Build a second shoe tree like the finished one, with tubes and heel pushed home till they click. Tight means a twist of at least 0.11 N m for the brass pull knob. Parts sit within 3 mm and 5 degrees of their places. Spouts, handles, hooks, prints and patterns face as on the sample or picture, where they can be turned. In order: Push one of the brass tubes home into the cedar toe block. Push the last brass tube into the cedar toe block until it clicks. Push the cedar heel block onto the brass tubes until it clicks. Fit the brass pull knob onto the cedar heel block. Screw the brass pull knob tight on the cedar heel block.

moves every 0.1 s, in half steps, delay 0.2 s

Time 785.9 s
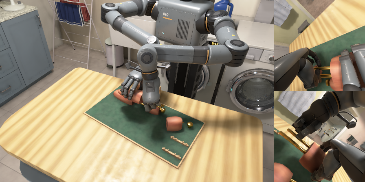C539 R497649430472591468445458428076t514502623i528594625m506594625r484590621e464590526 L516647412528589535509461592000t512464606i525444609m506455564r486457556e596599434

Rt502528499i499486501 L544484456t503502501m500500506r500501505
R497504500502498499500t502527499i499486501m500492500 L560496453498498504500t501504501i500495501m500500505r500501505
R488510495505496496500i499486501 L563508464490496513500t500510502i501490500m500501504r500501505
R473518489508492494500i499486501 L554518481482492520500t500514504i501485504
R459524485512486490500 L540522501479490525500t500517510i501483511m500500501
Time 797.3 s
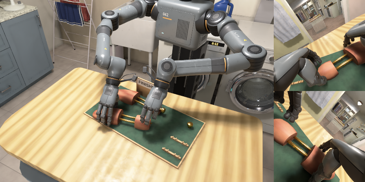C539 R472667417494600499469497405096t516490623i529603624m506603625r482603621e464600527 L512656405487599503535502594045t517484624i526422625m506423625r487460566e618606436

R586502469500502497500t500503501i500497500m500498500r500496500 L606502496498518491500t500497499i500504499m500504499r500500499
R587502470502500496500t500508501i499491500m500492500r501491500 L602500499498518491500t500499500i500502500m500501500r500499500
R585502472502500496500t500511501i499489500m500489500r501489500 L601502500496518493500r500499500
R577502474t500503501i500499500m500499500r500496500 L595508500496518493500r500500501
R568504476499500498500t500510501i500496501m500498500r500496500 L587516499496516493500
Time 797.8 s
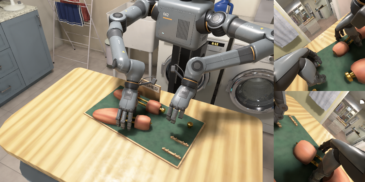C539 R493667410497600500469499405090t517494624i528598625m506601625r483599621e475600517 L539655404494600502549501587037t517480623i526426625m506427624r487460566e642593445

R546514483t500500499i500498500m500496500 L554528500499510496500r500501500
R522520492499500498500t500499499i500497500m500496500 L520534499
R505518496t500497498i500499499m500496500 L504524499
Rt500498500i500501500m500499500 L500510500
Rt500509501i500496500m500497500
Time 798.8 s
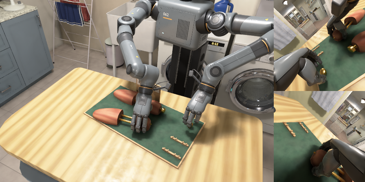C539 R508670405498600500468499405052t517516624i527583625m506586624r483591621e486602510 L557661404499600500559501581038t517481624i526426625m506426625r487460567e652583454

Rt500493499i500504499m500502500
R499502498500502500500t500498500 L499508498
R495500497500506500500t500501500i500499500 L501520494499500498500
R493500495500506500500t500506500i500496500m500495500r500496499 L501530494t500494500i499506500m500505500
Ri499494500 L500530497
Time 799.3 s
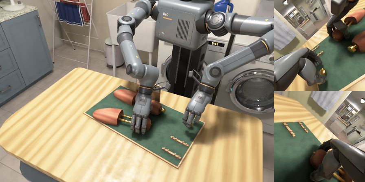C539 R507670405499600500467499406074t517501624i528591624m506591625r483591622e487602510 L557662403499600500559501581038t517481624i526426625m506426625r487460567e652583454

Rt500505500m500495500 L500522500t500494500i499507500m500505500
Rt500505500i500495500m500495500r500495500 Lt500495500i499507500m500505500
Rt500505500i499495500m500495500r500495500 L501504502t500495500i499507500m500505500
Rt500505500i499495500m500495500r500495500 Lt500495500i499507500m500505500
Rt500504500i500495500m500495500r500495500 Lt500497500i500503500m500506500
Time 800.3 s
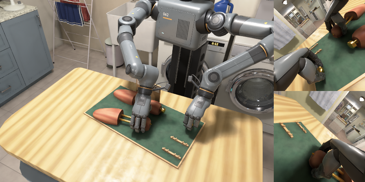C539 R507670404499600500465500406054t517511624i526579625m506582625r485579621e487602510 L557668403499600499559501581019t517473624i525439625m506438625r487460567e652587452

R493460504495500484500t502531494i499486497m500491498r500496499 L498492501r500500497
R488452504492500478500t502531494i499484497m500489498 L497478500501500502500m500509496r500500497
R484446508490500475500 L487466497507496505500i499513495
R478440511488500473500 L475460497512490508500r500500497
R475440510490500472500 L463456496517486515500
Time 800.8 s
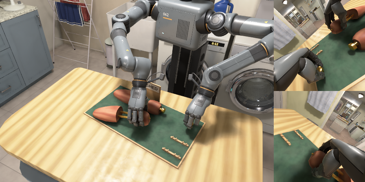C539 R505660404515599494465500406050t517513623i526577624m506580624r485578621e480600514 L557664403498600501558500581016t516471624i525439626m506437624r487460562e652585453

R472444510490500472500 L457456494521484519500
R470446511490500472500 L454452494522482521500r500499497e486494489
R470452511491500474500 L454450494522482521500
R473460512492500478500 L453450497521482522500
R475466510493500482500 L453452497519482523500
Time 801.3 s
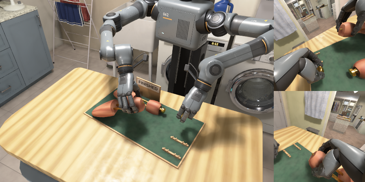C539 R500645407538591485465500406050t517513624i526577624m506580624r485577621e468602523 L546653402483597516548494588016t516471624i525439625m506437624r487460559e649584451

R481474508494500487500 L453452497519482523500t504479493r500498499
R488486504497500490500 L455452495519482523500
R493492504498500494500 L455454495517482524500
L456454497516482526500
L455452498514482527500
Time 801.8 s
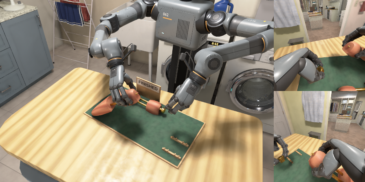C539 R494636409552583480465500406050t517513624i526577624m506580624r485577621e463605529 L532638401459586529535485593016t516471624i525439625m506438624r486458556e645585447

L453452500514482527500
R500502500 L455456498514482527500t503478492i499514495
L453458500512484527500
L454472504508486522500
L455492508505490516500t503478493
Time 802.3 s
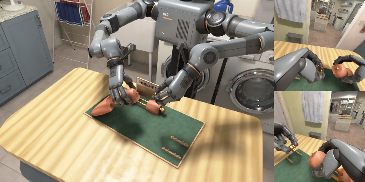C539 R494635409553583480465500406050t517513624i526577624m506580624r485577621e463605529 L517623401432566531522478595016t517470623i525439625m506438624r486457556e641587445

L460508512503494510500
L468516511
L478516508e485508491
Re502504499
L498502504500500500500
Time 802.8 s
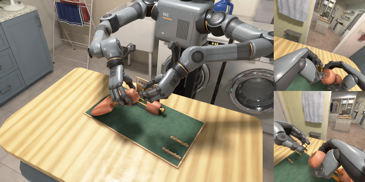C539 R494635409553583480465500406050t517513624i526577624m506580624r485577621e463605529 L506622403423557529518476595016t516471623i525439625m506438624r486457556e636594441

L501502502
hold
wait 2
L500502503t504479493i499513495
L497504505503500503500
L495506509504500505500
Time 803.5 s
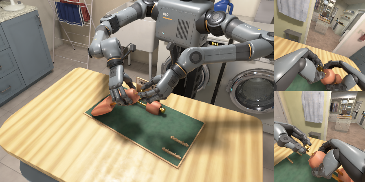C539 R494635409553583480465500406050t517513624i526577624m506580624r485577621e463606529 L506623403423557529518477595016t516470623i525439625m506438624r486457556e635594441

L495506509502502506500
L495506507
L495506504
L494506502
L494506502
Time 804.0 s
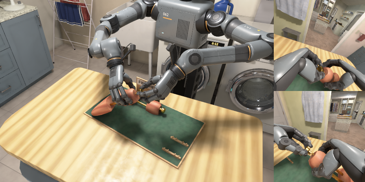C539 R494635409553583480465500406050t517513624i526577624m506580624r485577621e463606529 L504624405421554530520475595016t517471624i525439625m506438624r486457556e635595440

L494506502
L494508505
L495506504
hold
R500500500 L500502500t503476492i499514495m500510496
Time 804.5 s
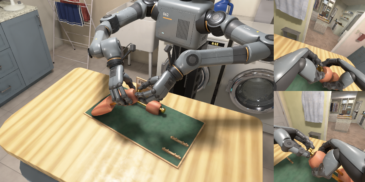C539 R494636409553583480465500406049t517513624i526577624m506580624r485577621e463606529 L503625405421554530520475595016t517471624i525439625m506438624r486457556e633597440

L501502502t503473490i499516494m500511495
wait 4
L498502501497502503500
L500502503475518510500t503479494i499513496m500508497
L500500503451534519500t503478493m500509497
L501502504441542525500t503475492i499515495m500510496
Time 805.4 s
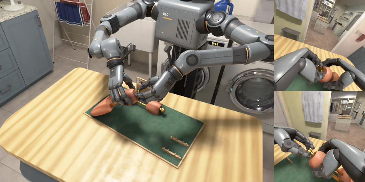C539 R494636409553583480465500406049t517513624i526577624m506580624r485577621e463606529 L503625405421554530520476595015t517470623i525439625m506438624r486457556e633597440

L501504504442542524500t502480494i499512496m500508497
R501502502 L500504503465526513500t501493499i500504499m500503499
Lt500501500i500499500m500499500
Lt500501500
L500502503t500502500i500498500m500498500
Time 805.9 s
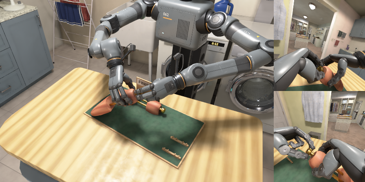C539 R494636409553583480465500406049t517513624i526577624m506580624r485577621e463606529 L503625405422554530549524584016t517471624i525439625m506437625r486457556e637603442

Lt500502500i500498500m500498500
L500502500498500501500t500505499i501493499m500494499r500501502
Lt500505499i501492499m500493499r500501505
Lt500503499i501494499m500495500r500503507
Lt500501500i500498500m500499501r500502507
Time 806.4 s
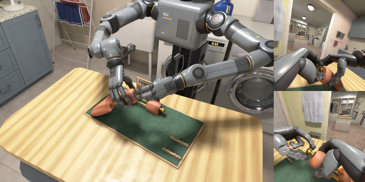C539 R494636409553583480465500406049t517513624i526577624m506580624r485578621e463606529 L503625406421554530549525583024t517474624i525435625m506434624r486457557e637604442

L500502500502500499500t500499500r500501505
L498504494507496496500m500501500r500500503
L496508485512490496500r500500502
L500516474515488496500
L502522467516488495500t500499500
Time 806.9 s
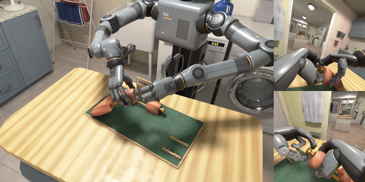C539 R494636409553583480465500406049t517513624i526577624m506580624r485578621e463606529 L503625405422554531549524584031t517477623i526430625m506430625r487460565e637603442

L495514463515488493500
L486498467515490493500t501496500
L481484480515490493500
L479474496515488493500t502497500
L485472517515488493500t504498500e491478495
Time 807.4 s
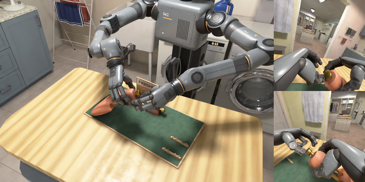C539 R494635409553583480465500406049t517513624i526577624m506580624r485577621e463606529 L501628396421554530540507591032t515478623i526430625m506430624r487460567e632600439

L495478532516490495500t504501501
L509496536516488495500t503504501
L519512533515488493500t501504501
L526528520515490493500t499504501
L527536504515490493500t497505500
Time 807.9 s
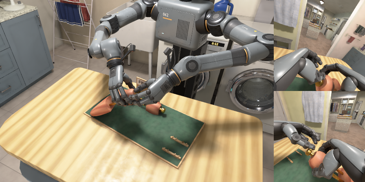C539 R494636409553583480465500406049t516512624i526577624m506580624r485578621e463606529 L499623401421553530530491595027t519473623i526430625m506430624r487460567e631595439

L519540485515490493500t495503500
L509532470515490493500
L496516464515488493500t497495499
L485496469516488495500t499495499
L479480484515490493500t501495499
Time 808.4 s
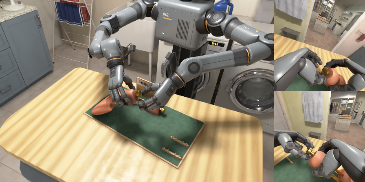C539 R494636409553583480465500406049t517513624i526577624m506580625r485577621e463606529 L504631400421554530520475595035t516482624i526430625m506430624r487460567e633596440

L480472501513490494500
L487472519513488494500t504500500
L495478535516488495500t504504501
L509494542516490495500t502506502
L519508542513492494500t500507502
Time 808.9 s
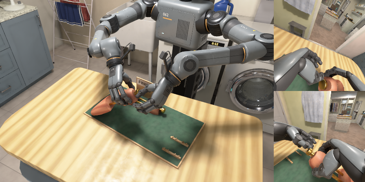C539 R493635409553583480465500406049t516512624i526576624m506579625r485577621e463606530 L500626397421554530508461592024t516470622i526430625m506430624r487460567e626594437

Rt506531493i499487498m500491498r500496500 L514510527509494495500t498507501
L508506509
Lt498501500
Rt503531493i499485497m500490498r500496499 Lt499499500
Lt499498500
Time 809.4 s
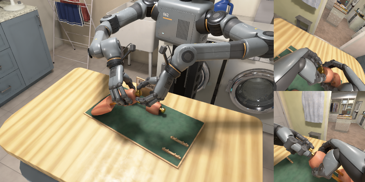C539 R494636409553583480465500406049t517513624i526577625m506579625r485577621e463606529 L503626405421554530500451587032t518478624i526430625m506430624r487460567e629592438

Lt500498500
hold
hold
hold
L498500501
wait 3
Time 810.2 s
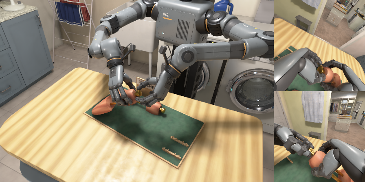C539 R494636409553583480465500406049t518513624i526578625m506580625r485577621e463606529 L503626404421554530500451587030t517477624i526430625m506430624r487460567e628592438

L500506497504496499500e497490500
L502514493510492497500e493492498
Rt501530493i499484497r499497500 L509524492512492496500e496504498
L518532493513492494500e500504500
L516532485513492494500t500496499
L508524472512490496500t500493499
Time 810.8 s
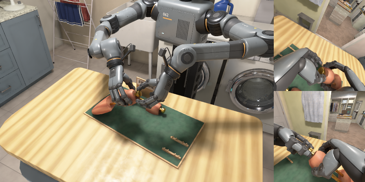C539 R494636409553583480465500406049t518514624i526578625m506580625r485577621e463606529 L503628403421553530496446584034t517480624i526430625m506430624r487460567e628592438

L495510468511490494500t502492499
L486494473511492494500t503492499
L480480488512492496500t504496499
L480472504512490496500
L488474520512490496500t503503501
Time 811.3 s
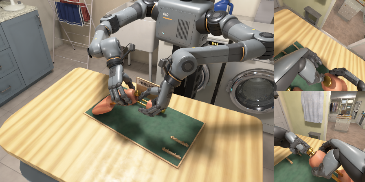C539 R493635409553583480465500406049t518514624i526578625m506580625r485578621e463606529 L504633397422554531486437576027t515473623i526430625m506430624r487460567e624593436

L497482534512492496500t501506502
Ri500485498r500496499 L509498536512492496500t500508502
L519512533512492496500t498509502
Rt506531494i500488498r499496499 L523526522513492494500t496509501
L523534507513492494500t493506500
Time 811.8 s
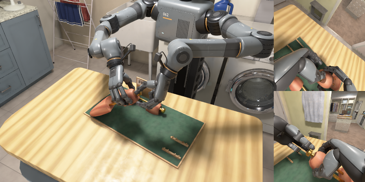C539 R494636409553583480466500406049t514512623i526576624m506579625r485578621e463606530 L502627402421553530477429567025t522471623i526430625m506430624r487460567e621591436

Rt507532494i500488498r499496500 L515536490512494493500t493500499
L507528477512492493500t494495499
Ri499484497r499497500 L494512471513492494500t497490499
Rt501528493i499481496m500488497r499496500 L486498473512492496500t502487499
L481482487511490494500t505486500
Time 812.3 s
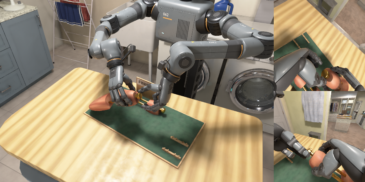C539 R493636409552583480465500406049t519515624i526579625m506581625r485578621e463606529 L506633402421553530469423556042t513488624i526430625m506430624r487460567e622592436

Rt498525494i499478496m500486497r499496499 L483472501511488494500t509487500
L488472517512490496500t510492500
L496478527513490497500
Rt497525494i499478496r499496500 L506492529512490496500t510503501e504484502
L514506527512490496500t510507502
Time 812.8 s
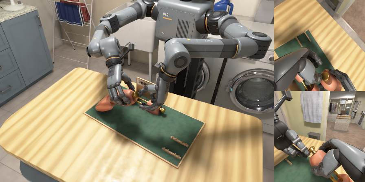C539 R492634408553582479464500407048t521517623i527581625m506582625r485577621e463605529 L503630401422554531461419544022t509468622i526430625m506430624r487460567e615591434

L518520516512490496500t509508502
Rt498527494i499481497m500488497r500496500 L518528500513492494500t507508502
L510526484513492494500t504506501
L503522472512492496500t502504501
L492510462512490496500
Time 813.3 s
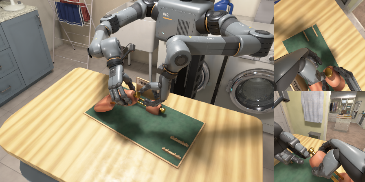C539 R493635409553583480465500407048t518515623i526579625m506580625r485577621e463606529 L507632406421554530455416531029t520475624i526430625m506430624r487460567e618590435

L483496460512490496500t503502500
L474476480512490496500t501503500
Rt500529494i500484497r500496499 L473464504513490494500t497501500
L486466527512492496500t496499500
L500478541509492495500t496498500
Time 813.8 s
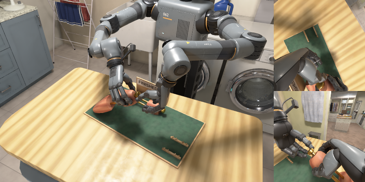C539 R494636409553583480465500406049t516514623i526578625m506580625r485577621e463606529 L504632399421554530449416517032t522478624i526430625m506430624r487460567e609591434

L506490529506494498500
Rt503529493i500485497m500489497r499496500 L503498510
hold
hold
hold
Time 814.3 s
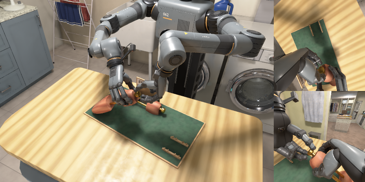C539 R494636409553583480465500406049t515514623i526577625m506580625r485577621e463606529 L503627405421554530446416507030t517477624i526430625m506430624r487460567e608589434

hold
L501510502
Rt504530494i500485497r499496499 L503520503502500499500
L509520514
L515516521t500498499
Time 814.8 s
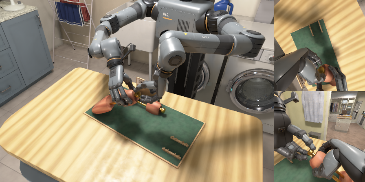C539 R494636409553583480465500406049t515514623i526577625m506580625r485577621e463606529 L503627405421554530446416507031t517477624i526430625m506430624r487460567e608590434

L520520518502498499500t500496499
L521526506t500495499
L515526490t501493499
L508524478t503493499
L498514473502498499500
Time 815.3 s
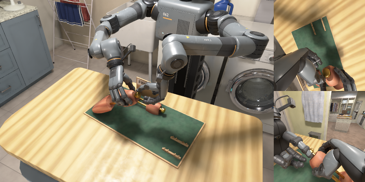C539 R494636409553583480465500406049t516514623i526577625m506580625r485577621e463606529 L506632409421554530445416506035t515481624i526430625m506430624r487460567e612591434

L490502472
L482488481t502501501
L480478491503500500500t502504501
Rt504529494i500484498r499497500 L481474505t501506501
L485474517t499509502
